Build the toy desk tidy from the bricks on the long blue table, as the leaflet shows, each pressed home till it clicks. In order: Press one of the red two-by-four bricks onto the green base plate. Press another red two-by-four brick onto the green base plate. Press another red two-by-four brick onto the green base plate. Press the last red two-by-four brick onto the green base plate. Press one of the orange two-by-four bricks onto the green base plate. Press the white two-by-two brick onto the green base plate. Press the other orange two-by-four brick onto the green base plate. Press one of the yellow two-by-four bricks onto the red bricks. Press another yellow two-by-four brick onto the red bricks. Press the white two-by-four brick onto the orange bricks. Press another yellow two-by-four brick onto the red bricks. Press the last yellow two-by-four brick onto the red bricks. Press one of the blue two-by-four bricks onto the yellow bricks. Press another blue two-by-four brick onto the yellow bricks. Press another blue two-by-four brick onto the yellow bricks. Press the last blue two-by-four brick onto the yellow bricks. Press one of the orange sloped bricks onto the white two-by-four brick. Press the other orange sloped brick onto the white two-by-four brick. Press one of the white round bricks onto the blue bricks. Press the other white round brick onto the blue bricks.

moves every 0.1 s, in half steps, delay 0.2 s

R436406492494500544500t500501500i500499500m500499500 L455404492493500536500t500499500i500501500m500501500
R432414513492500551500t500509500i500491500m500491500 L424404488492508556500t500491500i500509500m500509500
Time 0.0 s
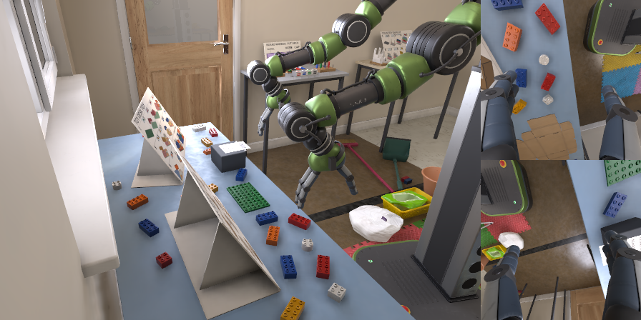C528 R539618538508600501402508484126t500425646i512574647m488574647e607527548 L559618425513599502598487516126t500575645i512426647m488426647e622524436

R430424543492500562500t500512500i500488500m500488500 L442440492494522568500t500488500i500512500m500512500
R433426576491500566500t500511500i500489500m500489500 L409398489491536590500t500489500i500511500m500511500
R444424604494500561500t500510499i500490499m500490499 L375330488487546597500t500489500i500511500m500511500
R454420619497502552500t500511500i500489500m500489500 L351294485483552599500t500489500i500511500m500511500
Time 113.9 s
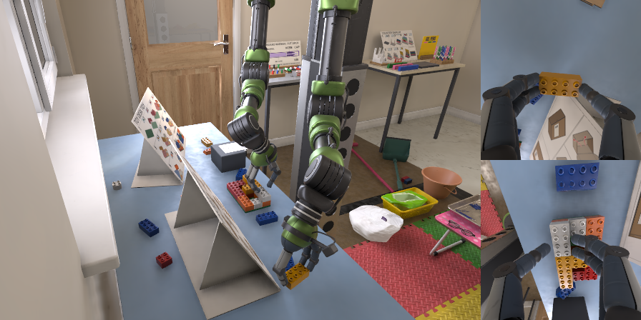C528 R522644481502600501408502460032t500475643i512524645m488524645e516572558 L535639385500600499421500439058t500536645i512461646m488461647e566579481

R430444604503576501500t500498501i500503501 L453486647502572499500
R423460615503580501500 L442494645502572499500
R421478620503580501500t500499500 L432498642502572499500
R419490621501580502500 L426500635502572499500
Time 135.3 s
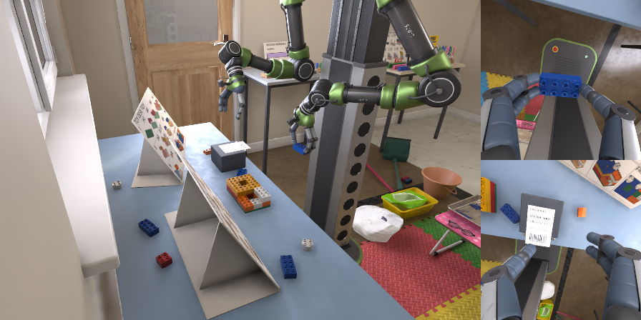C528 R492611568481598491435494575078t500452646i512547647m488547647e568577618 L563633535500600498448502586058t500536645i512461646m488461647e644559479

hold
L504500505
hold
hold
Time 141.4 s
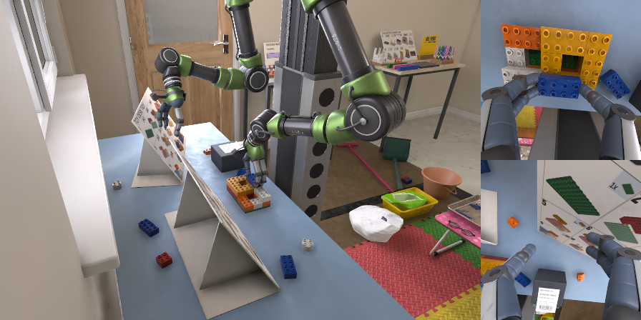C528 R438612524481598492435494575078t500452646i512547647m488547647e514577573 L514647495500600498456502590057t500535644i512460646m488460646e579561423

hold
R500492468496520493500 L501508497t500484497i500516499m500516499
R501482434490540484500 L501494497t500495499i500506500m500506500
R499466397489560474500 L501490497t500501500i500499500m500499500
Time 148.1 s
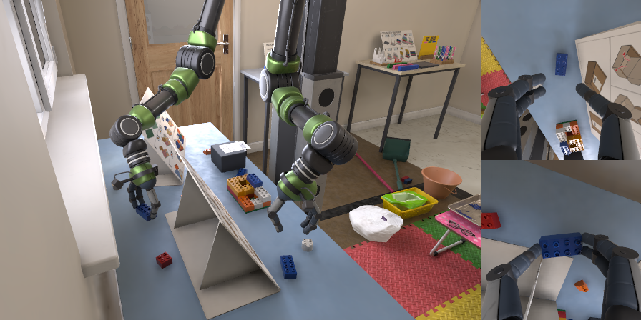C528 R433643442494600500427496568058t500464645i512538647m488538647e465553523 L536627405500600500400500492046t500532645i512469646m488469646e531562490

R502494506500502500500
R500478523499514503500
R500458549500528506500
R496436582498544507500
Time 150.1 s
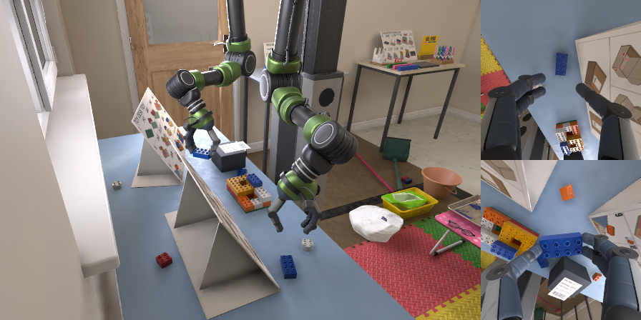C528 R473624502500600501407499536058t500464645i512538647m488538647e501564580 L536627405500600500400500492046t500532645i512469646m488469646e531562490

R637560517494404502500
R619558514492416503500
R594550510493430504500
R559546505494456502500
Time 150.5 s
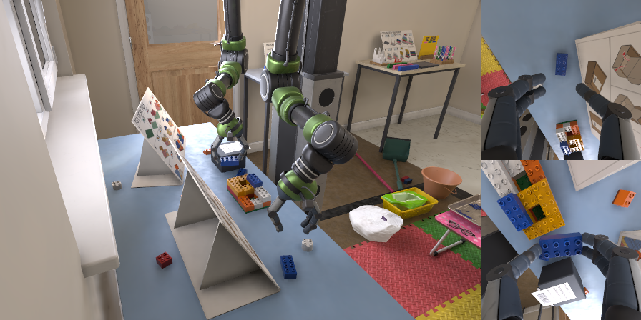C528 R496634505498600498402498481058t500464645i512538647m488538647e496563586 L536627405500600500400500492046t500532645i512469646m488469646e531562490

R530542500
R512536498
R505528496
R504518499
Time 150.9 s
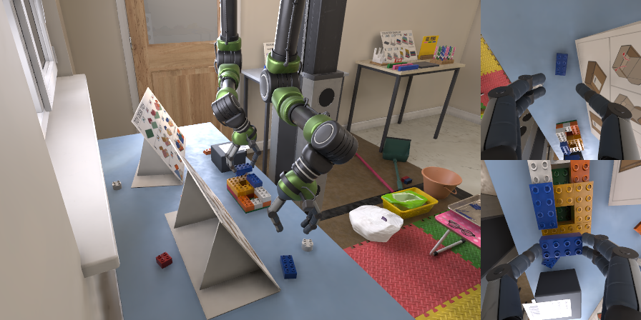C528 R505642505497600495410495457058t500464645i512538647m488538647e490564585 L536627405500600500400500492046t500532645i512469646m488469646e531562490

hold
hold
R500500500
hold
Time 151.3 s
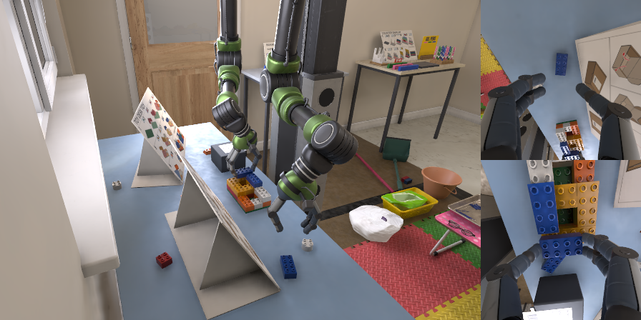C528 R506645505498600494410496457058t500464645i512538647m488538647e490564583 L536627405500600500400500492046t500532645i512469646m488469646e531562490

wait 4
R502500499
hold
hold
R500500500
hold
hold
R503498497 L500534500t500498500i500501500m500501500
R506498494 L500568500t500493499i500505500m500505500
R508498493 L498596501t500498500i500502500m500502500
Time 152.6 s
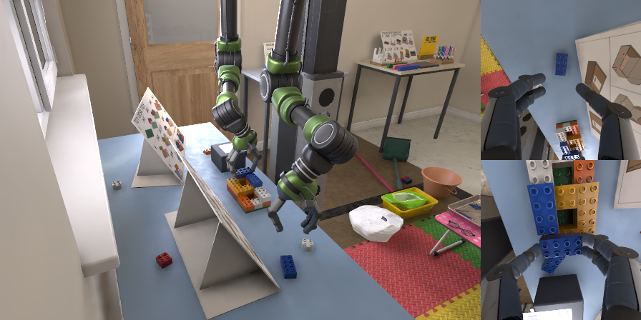C528 R506645505498600494410496457058t500464645i512538647m488538647e490564583 L536627405500600500400500492046t500532645i512469646m488469646e531562490

R506502494 L497602499t500493498i500506499m500506499
R503506497 L498604501t500503500i500499500m500499500
R500510500 L500600500t500501500i500499500m500499500
R501516502 L501584502i500500501m500499501
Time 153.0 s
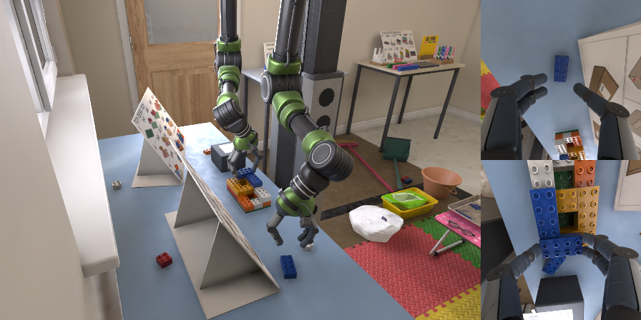C528 R507645504498600494410496457058t500464645i512538647m488538647e490564582 L535640405500600500400500492039t500528645i512472646m488472646e532563487

R499520503 L500560500t500497501i500503501m500504501
R499528503 L500534500i500504500
R499534503 Lt500496501i500505500m500505500
R499530504500500500500 Lt500495500i500505500m500506500
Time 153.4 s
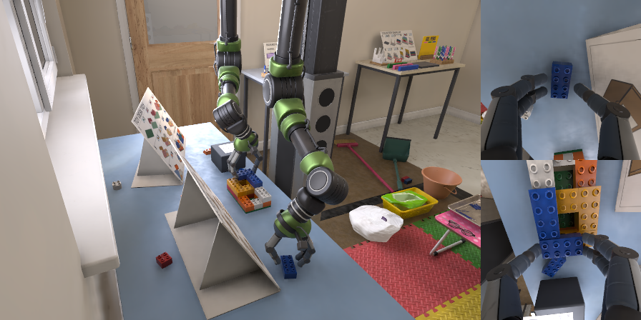C528 R507646503498600494410495457057t500464645i512539646m488538646e490564581 L535655405500600500400500492039t500528645i512472647m488473647e533564482

L500500500t500495500i500505500m500506500
R499524503 Lt500494500i500505500m500506500
Lt500496499i500503499m500504499
Lt500487495i500509497m500510496
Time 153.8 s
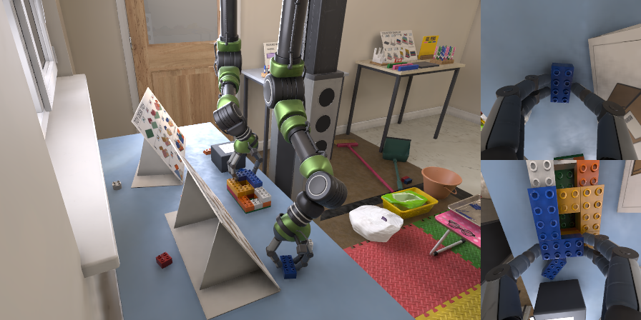C528 R507647503498600493410495457057t500464644i512539646m488539646e490564581 L535657405500600500400500492029t500524646i512477647m488478647e534564482

Lt500479491i500515494m500517493
Lt500477490i500517494m500519493
Li500518494
L499498498
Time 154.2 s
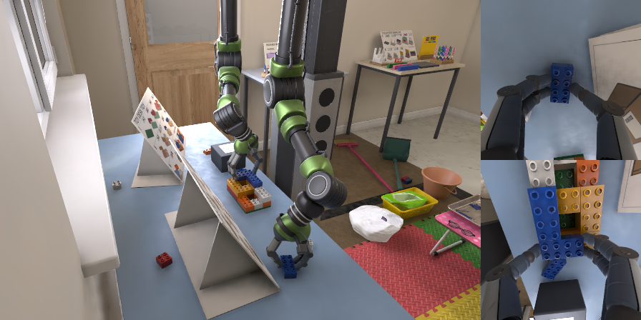C528 R507648503498600493410495457057t500464644i512539646m488539646e490564581 L535657405500600500400500492026t500521645i512478646m488479647e533564482

Lm500520493
hold
L499500498
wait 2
R499506503t500517497i500485498m500485498 L500488500
R499494503t500506500i500495500m500495500 L499472503502500499500
R499490503t500499500i500501500m500501500 L487450519512506498500
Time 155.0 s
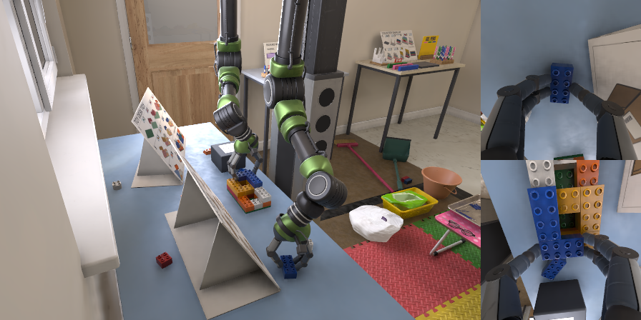C528 R507648503498600493410495457057t500464644i512539646m488539646e490564581 L535657405500600500400500492026t500521645i512478646m488479647e534564482

R499488503t500498500i500502500m500502500 L473434539524512496500
R501472502t500497500i500503500m500503500 L456418562538520489500
R498452505t500503501i500497500m500497500 L443406574546522480500
R487432517497500503500t500513499i500489499m500489499 L434398584548526462500
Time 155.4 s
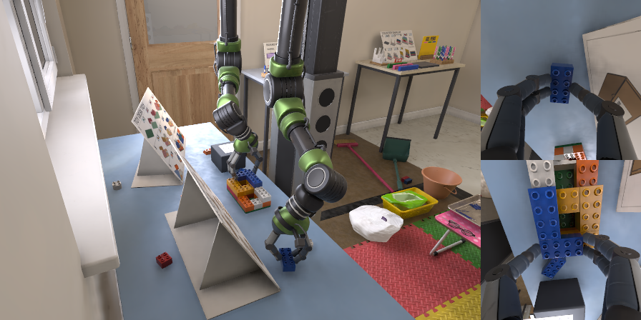C528 R507646503498600494410496457062t500462644i512541647m488540646e490565582 L533650407501600505400501495026t500521645i512478646m488479647e534564484

R469426532496500506500t500522496i500482498m500482498 L430398587545528447500
R449436554495500510500t500501500i500498500m500498500 L434406584529530435500
R432450568495500510500t500498501i500499500m500499500 L438414578513532432500
R421468578494500513500t500492503i500502501m500502501 L441428581497536442500
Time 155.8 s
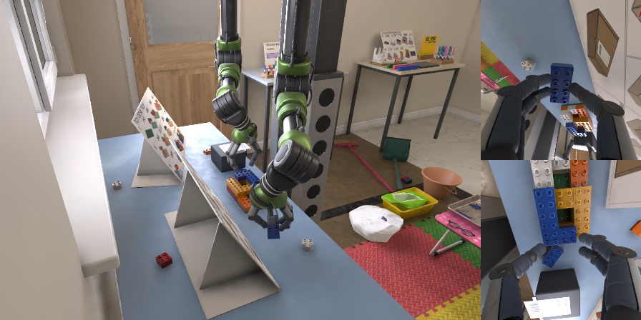C528 R505637506497600493410494457043t500472644i512532646m488532646e490563587 L523634421521593529402519512026t500521645i512478646m488479647e541563486

R416482582494502513500 L444446591483540462500
R415492584494502513500 L450464600475544481500
R411498587494502513500t500499500 L464492612472550510500
R406500591494500515500 L477518620476556534500
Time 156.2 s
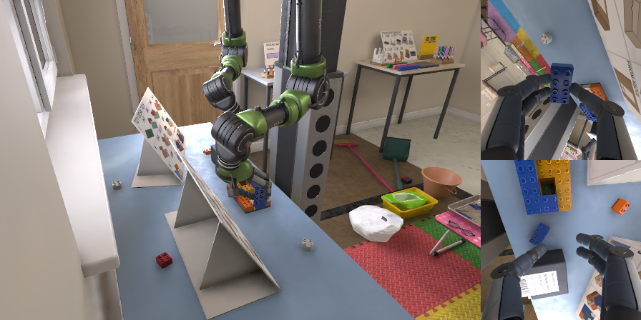C528 R492630517491599489410487457045t500469645i512531646m488531646e497559600 L514621434558579522419551530026t500521645i512478646m488479647e553563481

R412500589494500515500 L491540628487562555500
R423500579494500513500 L496554630501570565500
R444500557497500510500 L496562630514574567500
R467502533 L491568630527578561500
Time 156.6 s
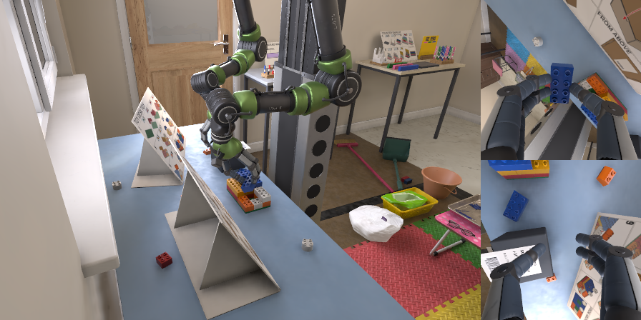C528 R476629532484598485411479459046t500468645i512531647m488531646e517554603 L508622453550586492426548547026t500521645i512478646m488479647e575558476

R483502512501500504500 L488566620531572548500
L489556603529562536500
L492548575523544524500
L498544545
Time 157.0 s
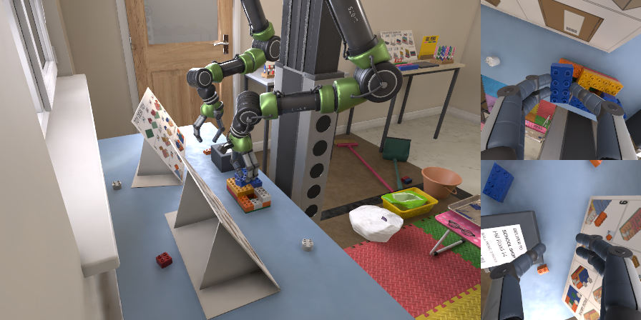C528 R469629539481597483412475459046t500468645i512531647m488531646e528552596 L506632474513598488443517580026t500521645i512478647m488479647e591550459

L503540520508510506500
L505534509
L505524502t500480492i500519493m500520492
L503514501501500502500
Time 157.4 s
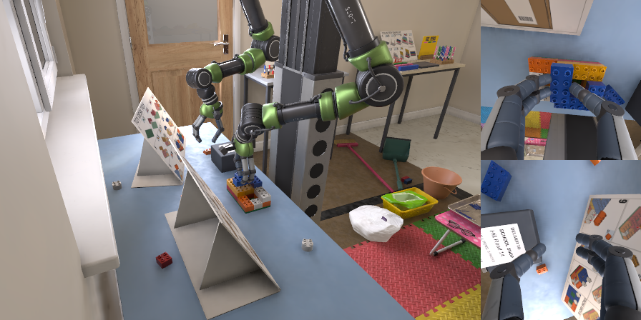C528 R469629539480597483412475459046t500468645i512531647m488531646e528552596 L505640484501600496458504591026t500521645i512478647m488479647e589550452

hold
hold
hold
hold
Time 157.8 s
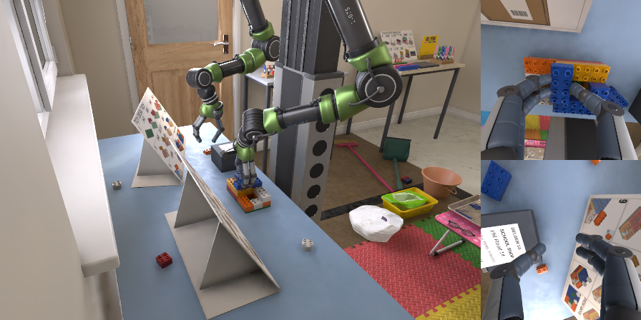C528 R469629539480597483412475459046t500468645i512531647m488531646e528552596 L506643485500600497459503591026t500521645i512478646m488479647e589550451

hold
hold
L499500503
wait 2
L500500500
hold
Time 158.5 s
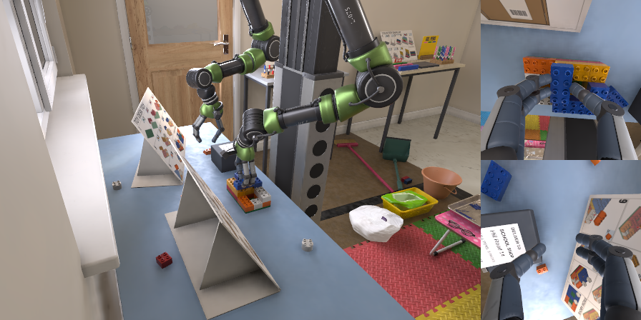C528 R469629539480597483412475459046t500468645i512531647m488531646e528552596 L506643485500600497459503591026t500521645i512478646m488479647e588550451

hold
L501504502
L501506504
L502508506
hold
L501508502
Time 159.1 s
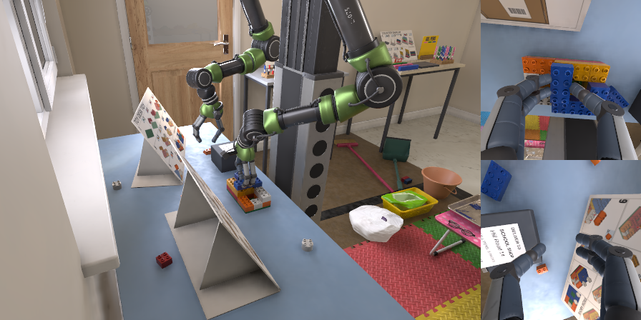C528 R469629539480597483412475459046t500468645i512531647m488531646e528552596 L506644485500600497458503591026t500521645i512478646m488479647e588551450

L500510500
L500516500
L498520501
L500526500
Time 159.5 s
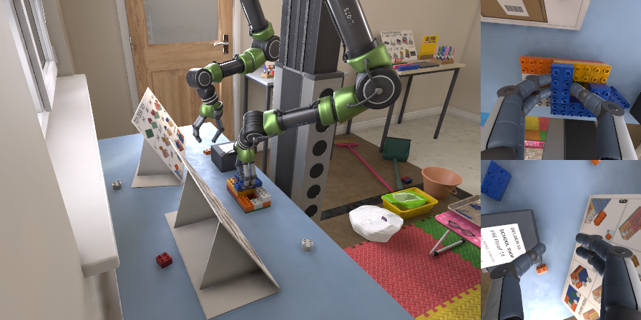C528 R469629539480597483412475459046t500468645i512531647m488531646e528552596 L506645486500600497459503591026t500521645i512478646m488479647e587551450

L500532500
L499530498t500479491i500518494m500519494
L499526498499500498500
hold
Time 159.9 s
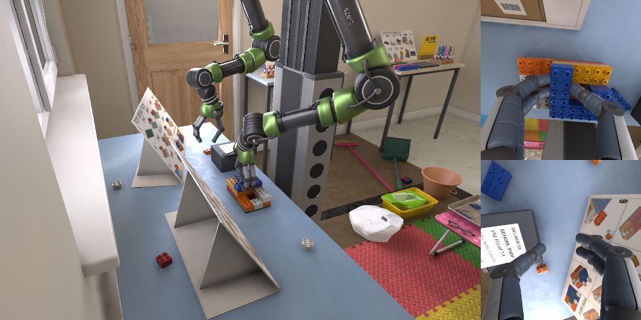C528 R469629540480597483412475459046t500468645i512531647m488531646e528552596 L506647486500600497458503591025t500520644i512478646m488478646e587551450

L501524497
hold
hold
L501508497t500490497i500510498m500510498
L501494497t500499500i500501500m500501500
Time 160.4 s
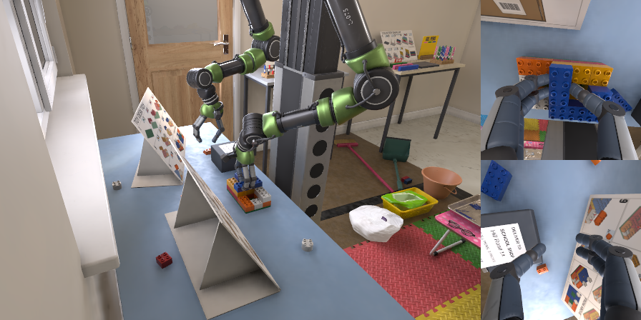C528 R469630540480597483412475459046t500468645i512531647m488531646e528552596 L506647486500600497458503591025t500520643i512477646m488478646e586552450

L501492497t500501500i500499500m500499500
L499488498t500502500i500497500m500497500
L500472500t500502500i500497500m500497500
R502498495500502500500 L500452500500504500500t500499500i500500499m500500499
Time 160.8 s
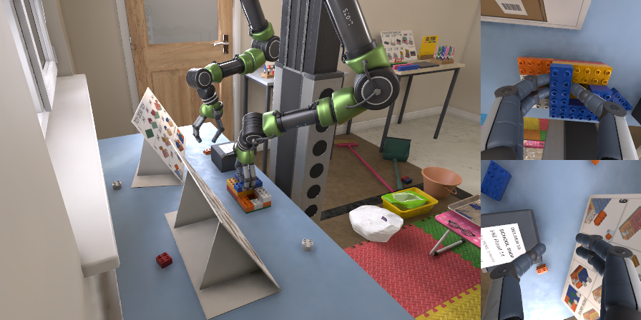C528 R469629539480597483412475459046t500468645i512531647m488531646e528552596 L506647486501600497458503591029t500522644i512476646m488476647e587552450

R507488466501512496500 L500436500499524503500t500505501i500496500m500495500
R518480430501526489500 L500426494498548505500t500507501i500496500m500495500
R540478395502538482500 L497416486494574508500t500508502i500495501
R566486384504546480500 L495410474492592509500t500505501m500497500
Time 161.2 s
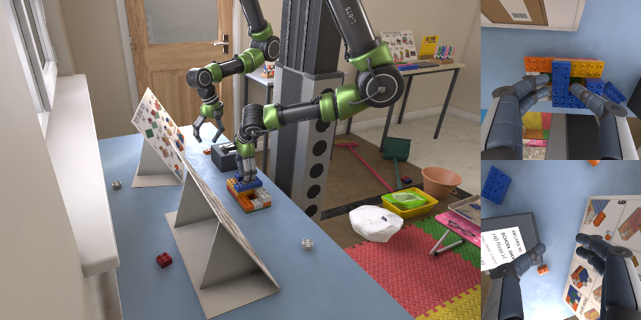C528 R470628537481597484411476462046t500468645i512531647m488531646e527552597 L506639485500600496465503593034t500525644i512473646m488473646e589550450

R598512403507552477500 L493408460489602510500
R619542434507554477500 L494412445486604509500t500502500
R624576474507554477500 L493422430480604515500
R614598501507554478500 L492434420472602524500
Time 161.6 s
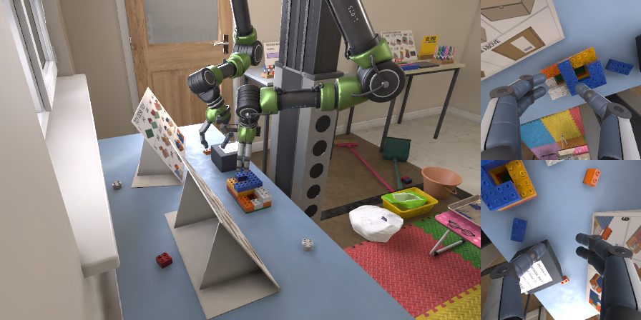C528 R481627519487599492402486487046t500468645i512531647m488531646e509557599 L505624481491599494516508598045t500531645i512470647m488469646e592549458

R591600518506548481500 L492454410464602531500
R568586519506538485500 L490470402457600534500
R539556514503524490500 L490486396451598523500
R520528508 L487494393448598509500
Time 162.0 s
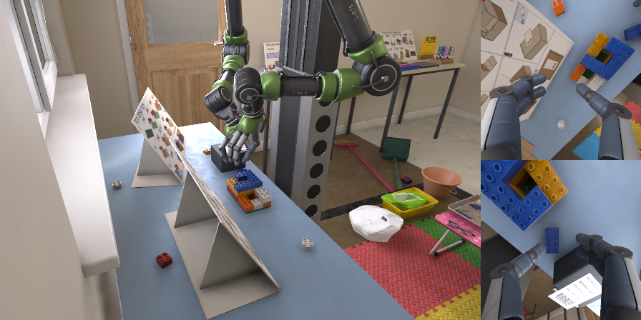C528 R499642519497600499401497516046t500468645i512531647m488531646e498558602 L503613467471595489565528571046t500532645i512469647m488469646e593548469

L486500391451596492500
L484500391454594478500
L487500405464582470500
L489500424475566470500
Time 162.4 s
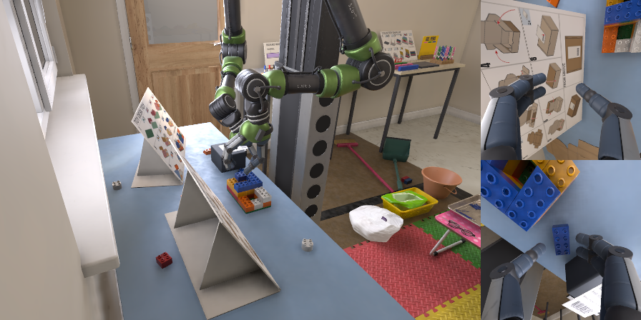C528 R503648520500600500403500524046t500468645i512531647m488531646e495558603 L501612450458590486588544515046t500532645i512469647m488469646e592548480

L494500451485540480500
hold
R500500500
L499500498
